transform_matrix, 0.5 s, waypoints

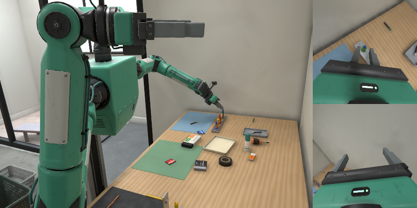R 484 -532 634, 96 27 -7, 27 -96 -5, 110. L 548 632 95, 58 37 -72, 53 -85 0, 28. Base. Camera 532 -966 641, -24 92 -31, 97 24 -6
right matrix: 0.083 0.267 0.960 0.484 -0.028 -0.962 0.270 -0.532 0.996 -0.049 -0.072 0.634; gripper: 0.110
left matrix: 0.614 0.532 0.583 0.548 0.386 -0.847 0.366 0.632 0.689 0.000 -0.725 0.095; gripper: 0.028
base: 0.000 0.000 0.000

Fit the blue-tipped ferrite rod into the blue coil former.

right matrix: 0.082 0.267 0.960 0.484 -0.028 -0.962 0.270 -0.531 0.996 -0.049 -0.071 0.634
left matrix: 0.614 0.532 0.583 0.565 0.386 -0.847 0.366 0.642 0.688 0.000 -0.725 0.072
